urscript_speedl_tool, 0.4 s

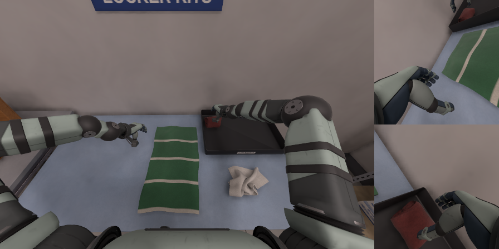R 177 570 551, -5 98 20, -22 -21 95, 72, tips 13 -3 105, 18 82 105, 3 82 105, -10 82 102. L -235 531 361, 1 100 3, -30 3 -95, 62, tips 12 -2 104, 18 -76 105, 3 -76 106, -11 -76 102. Base. Head 0 50. Camera 1467, 0 77 64, 100 0 0

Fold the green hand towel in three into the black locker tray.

speedl(in_tool([0.119, -0.114, -0.086, 0.10, -0.04, 0.21]), a=5) # right
rq_move(26) # right
set_thumb([0.000, 0.000, 0.000]) # right
set_index([0.000, 0.000, 0.000]) # right
set_middle([0.000, 0.000, 0.000]) # right
set_ring([0.000, 0.000, 0.000]) # right
speedl(in_tool([0.027, -0.005, 0.030, 0.00, 0.00, -0.13]), a=5) # left
rq_move(60) # left
set_thumb([0.000, 0.000, 0.000]) # left
set_index([0.000, 0.000, 0.000]) # left
set_middle([0.000, 0.000, 0.000]) # left
set_ring([0.000, 0.000, 0.000]) # left
set_base([0.000, 0.000, 0.000])
set_head([0.00, 0.00])
